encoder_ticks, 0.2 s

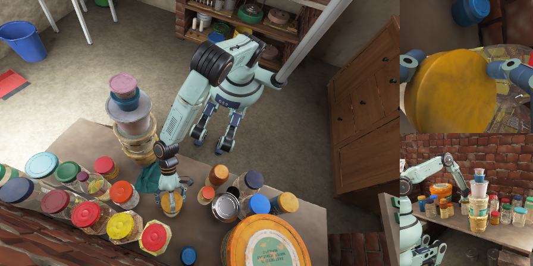R joints 15 50 89 105 38 -82, 658 -39 162, 62 41 -67, 76 -53 38, 75, tips 0 -53 146, 26 16 145, -45 26 146. Torso joints 65. Base. Camera 765 11 977, -51 -8 -86, -37 92 13
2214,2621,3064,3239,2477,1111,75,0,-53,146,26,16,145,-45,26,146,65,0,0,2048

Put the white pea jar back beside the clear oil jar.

2214,2619,3065,3236,2475,1114,62,0,-50,146,26,16,145,-41,23,146,65,0,0,2048
